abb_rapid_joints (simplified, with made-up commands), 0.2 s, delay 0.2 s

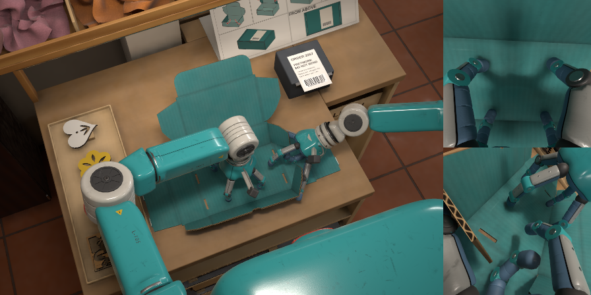R joints 53 50 -74 102 113 -29 32, 409 -51 22, 1 84 -54, 100 -2 -1, 126, tips 0 -101 104, 23 0 124, 0 97 107, 17 0 79. L joints 77 28 -83 95 -101 77 -140, 412 50 14, 1 -1 -100, -73 68 -1, 100, tips 0 58 123, 56 0 122, 0 -55 123, -61 0 123. Torso joints 468. Base. Camera -56 225 1168, 43 -13 -89, -33 -94 -2
T_ROB_R: MoveAbsJ [52.9,49.5,-74.5,101.8,113.2,-28.7,32.1], v10, fine, tool0;
T_ROB_R: g_MoveTo 126.1;
T_ROB_R: Set_thumb [0.0,-101.1,103.5];
T_ROB_R: Set_index [23.4,0.0,123.5];
T_ROB_R: Set_middle [0.0,97.2,107.0];
T_ROB_R: Set_ring [17.4,0.0,78.9];
T_ROB_L: MoveAbsJ [77.4,28.4,-83.3,95.3,-101.1,77.4,-139.8], v10, fine, tool0;
T_ROB_L: g_MoveTo 99.9;
T_ROB_L: Set_thumb [0.0,58.3,122.8];
T_ROB_L: Set_index [55.9,0.0,122.4];
T_ROB_L: Set_middle [0.0,-55.0,122.9];
T_ROB_L: Set_ring [-61.3,0.0,122.6];
Set_torso [467.9];
Set_base [0.0,0.0,0.0];

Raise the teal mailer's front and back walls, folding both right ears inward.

T_ROB_R: MoveAbsJ [55.4,48.7,-76.3,101.8,113.9,-27.7,33.0], v50, fine, tool0;
T_ROB_R: Set_thumb [0.0,-99.2,105.3];
T_ROB_R: Set_index [23.9,0.0,123.5];
T_ROB_R: Set_middle [0.0,99.0,105.3];
T_ROB_R: Set_ring [17.7,0.0,78.5];
T_ROB_L: MoveAbsJ [76.0,28.1,-84.4,94.7,-102.2,76.1,-140.3], v40, fine, tool0;
T_ROB_L: g_MoveTo 100.3;
T_ROB_L: Set_thumb [0.0,57.4,123.3];
T_ROB_L: Set_index [56.7,0.0,123.1];
T_ROB_L: Set_middle [0.0,-56.5,123.3];
T_ROB_L: Set_ring [-57.0,0.0,123.8];
Set_torso [468.9];
